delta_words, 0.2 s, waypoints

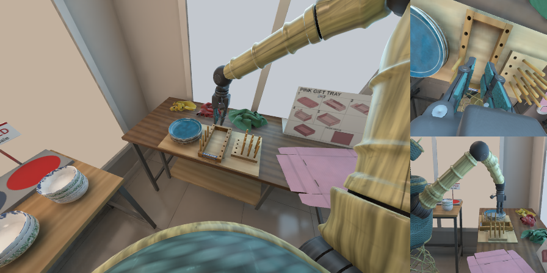R 77 444 608, 0 100 0, 94 0 -34, 22. Base. Head -11 43. Camera 611, 0 68 73, 100 0 0

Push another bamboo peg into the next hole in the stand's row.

R right 49 down 1 near 6 tipaway 0 B500500501 E501500
